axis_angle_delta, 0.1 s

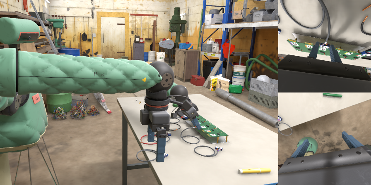R 637 -624 186, 0 0 -100, 0 -100 0, 110. L 970 -163 48, 53 3 -85, -5 100 0, 35. Camera 488 -1224 507, 16 96 -25, 99 -16 2

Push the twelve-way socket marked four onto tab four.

right position: 0.0 0.0 0.0; rotation: -0.73 -0.67 -0.14 0.1
left position: -0.1 -0.1 0.0; rotation: -0.79 0.60 -0.13 0.2; gripper: 4.4
